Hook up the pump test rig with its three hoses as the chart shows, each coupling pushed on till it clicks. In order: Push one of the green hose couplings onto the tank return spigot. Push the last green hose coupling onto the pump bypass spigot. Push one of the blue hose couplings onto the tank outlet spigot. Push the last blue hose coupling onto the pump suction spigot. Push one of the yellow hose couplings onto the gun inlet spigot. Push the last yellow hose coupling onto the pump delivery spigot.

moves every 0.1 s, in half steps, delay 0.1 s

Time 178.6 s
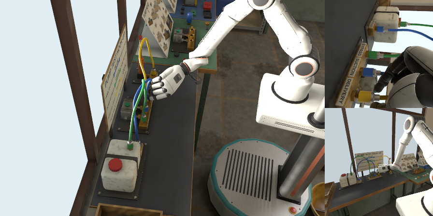C546 R493756521418556511478487403008t517549676i523593677m509563591r486560580l469559573e599630532

Rt504493501m500498510r500497509l500499506
Ri499498501m500500507r500499507l500499503
Rm500502505r500499505l501500502
Rt501499500i499498500m500500503r500500503l501500502
R502498500m500500503r500500503l501500502
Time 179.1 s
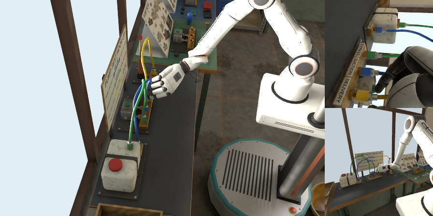C546 R493755521418557511478487403014t521542677i522591678m509562603r486557591l469557581e599630532

R502498498r500500503l500500502
Rr500500502l500500502
Rl500500502
R502498500
Rl501499501
Rl501499501
R500498502t500505500i500495500
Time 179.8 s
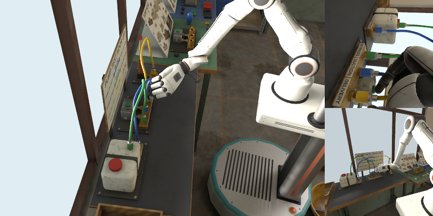C546 R492755521418557511478487403014t521541677i522591678m509562605r486557594l470556584e599630532

hold
R500498500t500505500i500495500
Rt500504500i500495500
Rt500504500i501495500
Rt500504500i500499500
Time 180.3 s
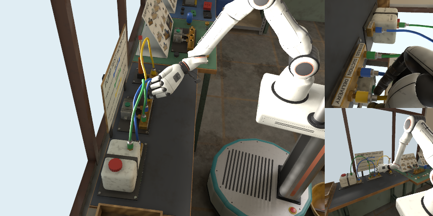C546 R492755521418557511478487403003t521548677i522584679m509562605r486557594l470555585e599630532

R502498502t500505500
Rt501510497i502487496m500500499r500500498l500500499
Rt502520492i504475491m500499495r500500496l500500496
Rt503531487i506465486r500500496l501501496
Rm500500495r500500496l501501496
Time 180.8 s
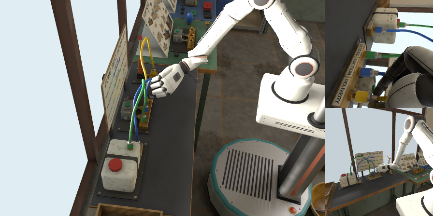C546 R492755521418556511478487403000t522551676i523582678m509561601r486557590l470556581e599630532

R502500502t503531488m500500495r500500496l501501496
R502506502m500500496r500501496
R504512501m500500496r500501496l500501497
R506518501m500500496r500501496l500501497
R507524503t503531488m500500496r499501496l500501497
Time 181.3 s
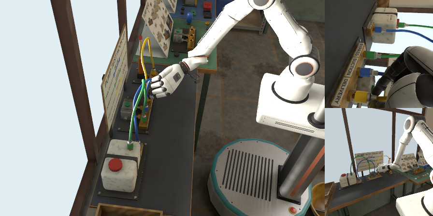C546 R492755520417556510479486403000t521551676i525582679m509562593r486558583l470558575e599631532

R507526505m500501496l500501497
R507528505r499502498
R507530505t504531488i504467485m500502498r500502498
R508522507
R505522505m500501499r500502499l500501499
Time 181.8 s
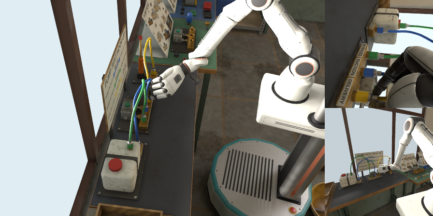C546 R493757521417555510479486403000t520552676i522583679m509564590r486560580l469559573e597632533

hold
hold
R501506506
R499492506
R499492506
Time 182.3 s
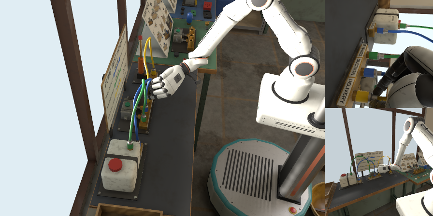C546 R493757521418556510479486403000t521553676i523583679m509564589r486561580l469560572e598632533

hold
hold
R502498502500500500500
hold
hold
hold
R502498502500500500500
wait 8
R502496502t503522492i504475490m500499503r500499502l501499502
R501496504502502500500t501503498i501495497m500495506r500496505l501498503
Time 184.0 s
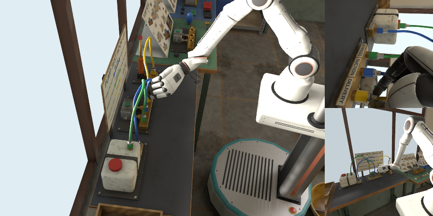C546 R493757521418557510479486403000t521552676i523582679m509564589r486561580l469560572e598631533

Rt500489500i499510499m499499513r500497511l501497510
Rt499486501i498512500m499500508r500499507l501498506
R503496503t500487501i498512500m500500504r500500504l500499503
Rt500495500i499505500m500500503r500500503l500500502
Rt500499500i499500500
